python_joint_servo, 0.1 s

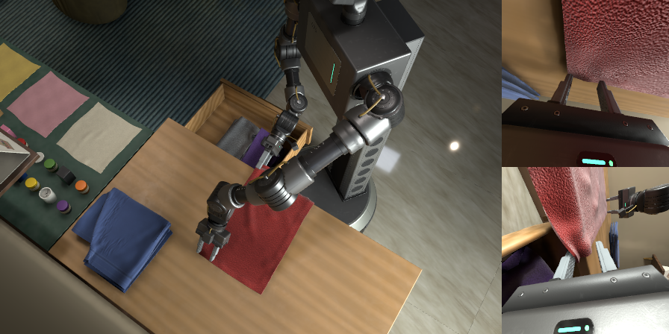R joints 1 15 -78 86 39 -7 105, 356 37 809, 78 55 -31, 26 18 95, 39. L joints 70 12 -125 55 -44 -33 -5, 669 289 820, 50 36 -79, -58 82 0, 46. Torso joints 877. Base. Camera 667 834 2482, -15 -43 -89, -93 37 -3
right.servo_j([0.019, 0.260, -1.360, 1.509, 0.682, -0.129, 1.835])
right.gripper.move(0.039)
left.servo_j([1.224, 0.216, -2.187, 0.956, -0.763, -0.583, -0.089])
left.gripper.move(0.046)
torso.move(0.877)
base.move(0.000, 0.000, 0.000)

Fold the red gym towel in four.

right.servo_j([0.010, 0.276, -1.361, 1.560, 0.689, -0.150, 1.810])
right.gripper.move(0.036)
left.servo_j([1.216, 0.211, -2.188, 0.940, -0.755, -0.578, -0.096])
